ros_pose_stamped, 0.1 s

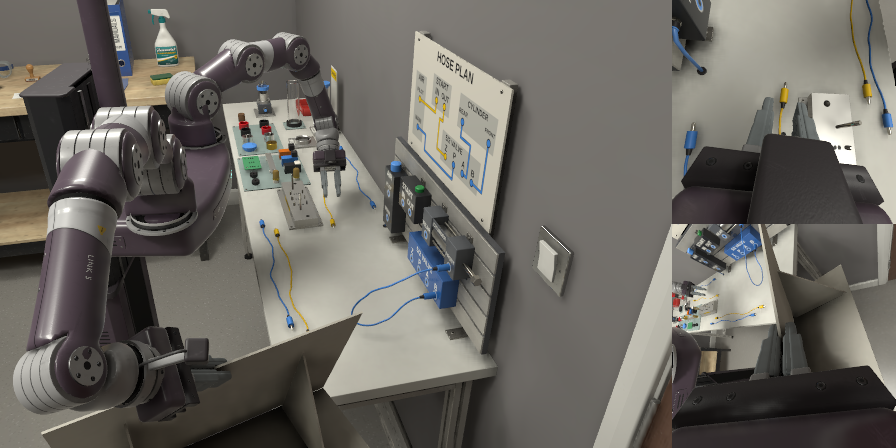R 224 -588 309, 49 61 -62, 36 -79 -49, 7. L 388 348 82, 7 -73 -68, -100 -8 -1, 27. Base. Camera 367 -1121 847, 2 86 -51, 100 -2 0
right_pose: {position: {x: 0.2237, y: -0.5878, z: 0.3093}, orientation: {x: -0.895, y: -0.098, z: -0.306, w: 0.308}}
right_gripper: {position: 0.0070}
left_pose: {position: {x: 0.3880, y: 0.3482, z: 0.0822}, orientation: {x: 0.673, y: -0.623, z: 0.295, w: 0.267}}
left_gripper: {position: 0.0267}
base: {forward: 0.0000, left: 0.0000, turn_left: 0.000}

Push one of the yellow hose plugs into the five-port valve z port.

right_pose: {position: {x: 0.2235, y: -0.5877, z: 0.3100}, orientation: {x: -0.895, y: -0.097, z: -0.306, w: 0.310}}
right_gripper: {position: 0.0004}
left_pose: {position: {x: 0.3877, y: 0.3438, z: 0.0784}, orientation: {x: 0.673, y: -0.623, z: 0.295, w: 0.267}}
